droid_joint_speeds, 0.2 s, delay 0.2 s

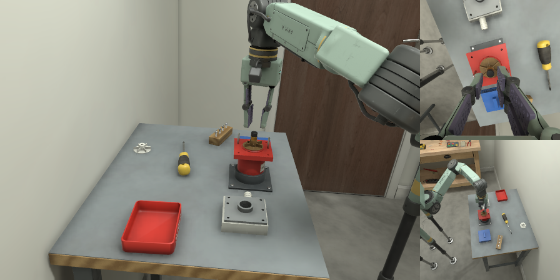R joints -43 112 71 113 62 98 -141, 609 -137 170, 0 0 -100, 91 -41 0, 25. Torso joints 584. Base. Camera 804 616 473, -10 -90 -43, -99 9 4

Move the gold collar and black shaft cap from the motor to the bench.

[0.01, -0.09, 0.17, 0.11, 0.13, -0.14, -0.03, 0.79, 0.001, 0.000, 0.000, 0.00]
